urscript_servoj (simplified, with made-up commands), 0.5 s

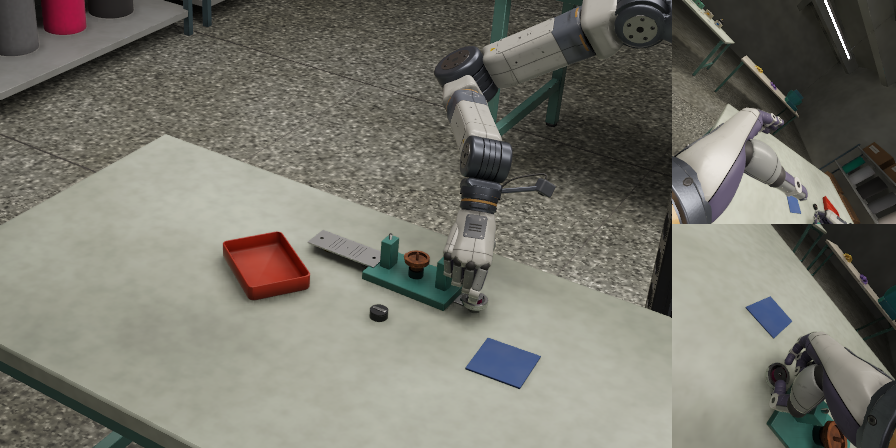R joints -15 58 6 113 46 -57 19, 459 -430 31, 0 0 -100, 100 -1 0, 16, tips 18 25 107, 17 68 108, 6 44 67, -10 41 59, -22 40 54. L joints 31 17 -9 89 93 -53 30, 634 83 284, -8 -100 0, -99 8 -7, 96, tips 15 12 123, 21 -106 124, 4 -106 125, -13 -107 122, -28 -104 102. Torso joints 722. Base. Camera 1983 -362 1082, -84 -17 -52, -22 97 4
right: servoj([-0.2654, 1.0077, 0.1131, 1.9638, 0.8021, -0.9991, 0.3366])
right: rq_move(214)
right: set_thumb([0.018, 0.025, 0.107])
right: set_index([0.017, 0.068, 0.108])
right: set_middle([0.006, 0.044, 0.067])
right: set_ring([-0.010, 0.041, 0.059])
right: set_little([-0.022, 0.040, 0.054])
left: servoj([0.5436, 0.3040, -0.1526, 1.5480, 1.6145, -0.9215, 0.5172])
left: rq_move(0)
left: set_thumb([0.015, 0.012, 0.123])
left: set_index([0.021, -0.106, 0.124])
left: set_middle([0.004, -0.106, 0.125])
left: set_ring([-0.013, -0.107, 0.122])
left: set_little([-0.028, -0.104, 0.102])
set_torso([0.722])
set_base([0.000, 0.000, 0.0000])

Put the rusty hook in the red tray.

right: servoj([-0.2700, 1.0537, 0.1722, 2.0135, 0.8554, -1.0596, 0.3582])
right: rq_move(217)
right: set_thumb([0.017, 0.026, 0.107])
right: set_index([0.017, 0.067, 0.108])
right: set_middle([0.006, 0.044, 0.073])
right: set_ring([-0.010, 0.041, 0.064])
right: set_little([-0.021, 0.039, 0.059])
